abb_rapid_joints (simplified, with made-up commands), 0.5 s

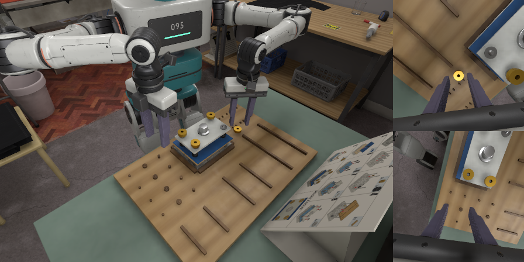R joints 109 48 -95 105 -75 95 126, 441 -221 153, 0 0 -100, 94 34 0, 50. L joints 96 28 -92 102 -85 89 -132, 434 85 72, 0 0 -100, -45 -89 0, 42. Torso joints 332. Base. Camera 890 -369 619, -62 38 -69, 51 86 1
T_ROB_R: MoveAbsJ [109.3,48.2,-95.3,104.5,-75.3,95.5,126.4], v10, fine, tool0;
T_ROB_R: g_MoveTo 50.4;
T_ROB_L: MoveAbsJ [95.5,27.9,-92.3,102.1,-85.2,89.2,-132.4], v10, fine, tool0;
T_ROB_L: g_MoveTo 42.4;
Set_torso [331.7];
Set_base [0.0,0.0,0.0];

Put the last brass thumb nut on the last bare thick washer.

T_ROB_L: MoveAbsJ [92.5,27.8,-94.2,102.3,-88.5,86.5,-132.2], v80, fine, tool0;
